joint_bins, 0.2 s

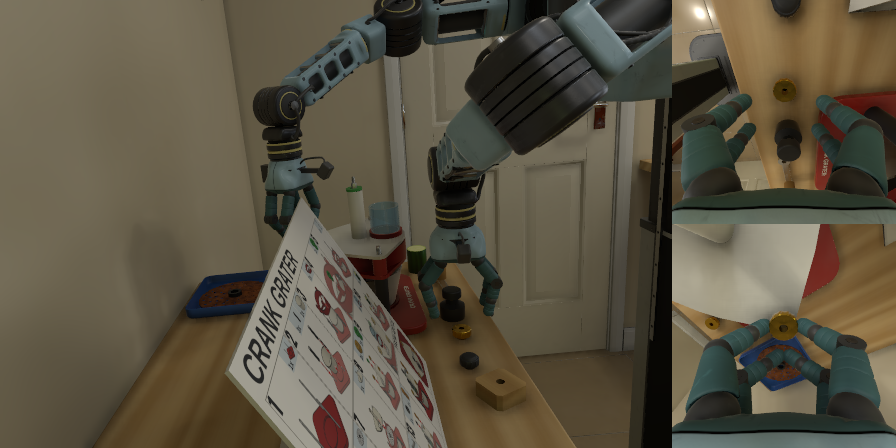R joints 93 4 -126 53 -64 64 162, 576 -69 156, 0 0 -100, 51 86 0, 23, tips 18 -20 131, 19 19 130, -19 6 127, -19 -6 127. L joints 67 27 -110 110 -122 70 86, 317 58 49, 0 1 -100, 99 -11 0, 66, tips 18 41 131, 19 -41 131, -19 -41 131, -19 41 131. Torso joints 809. Base. Camera 480 814 414, 2 -96 -27, -99 0 -10

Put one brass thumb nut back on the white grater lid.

127 128 128 128 127 127 126 23 128 120 131 128 140 133 128 132 130 128 124 130 128 128 128 128 128 128 128 152 128 128 128 128 128 128 128 128 128 128 128 128 128 128 128 128
